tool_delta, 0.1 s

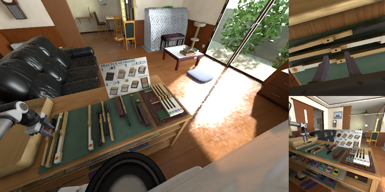R -577 572 254, 0 100 1, -35 0 94, 38. Base. Camera 657, 0 72 69, 100 0 0

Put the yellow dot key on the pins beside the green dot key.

R500500521501501498500 B500500500
